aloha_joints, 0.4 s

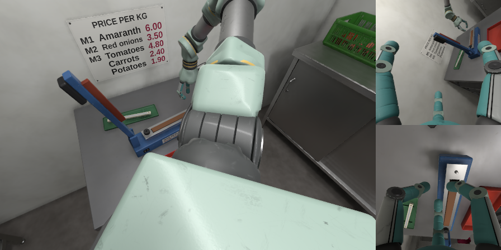R joints -8 112 -51 88 -59 43 22, 231 -676 146, 2 2 -100, -41 91 1, 35, tips 0 -26 146, 22 13 147, -21 12 146. L joints 90 52 -94 106 -15 48 141, 459 45 443, -9 -99 -7, -91 11 -41, 142, tips 0 82 147, 71 -41 147, -71 -41 147. Torso joints 478. Base. Head -73 51. Camera 48 -75 689, 19 -60 -77, -95 -30 0
[1.574, 0.909, -1.646, 1.844, -0.264, 0.844, 2.469, 1.00, 0.000, 0.082, 0.147, 0.071, -0.041, 0.147, -0.071, -0.041, 0.147, -0.141, 1.948, -0.886, 1.544, -1.038, 0.751, 0.386, 0.24, 0.000, -0.026, 0.146, 0.022, 0.013, 0.147, -0.021, 0.012, 0.146, 0.478, 0.000, 0.000, 0.000, -1.267, 0.884]

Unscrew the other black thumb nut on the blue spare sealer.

[1.576, 0.909, -1.646, 1.845, -0.264, 0.843, 2.470, 1.00, 0.000, 0.082, 0.147, 0.071, -0.041, 0.147, -0.071, -0.041, 0.147, -0.458, 2.155, -0.650, 1.830, -0.850, 0.478, 1.480, 0.25, 0.000, -0.026, 0.146, 0.023, 0.013, 0.146, -0.022, 0.013, 0.146, 0.478, 0.000, 0.000, 0.000, -1.267, 0.884]
